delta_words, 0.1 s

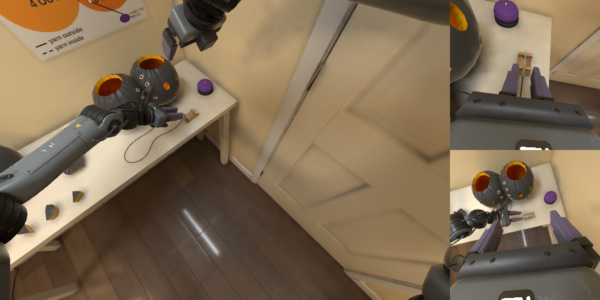R -91 256 419, -40 77 50, 78 0 63, 94. L -197 566 461, 56 61 55, 70 0 -71, 26. Base. Camera 635, 0 89 46, 100 0 0

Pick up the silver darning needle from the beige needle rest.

R right 0 L right 3 down 9 away 3 tipaway 0 B500500500
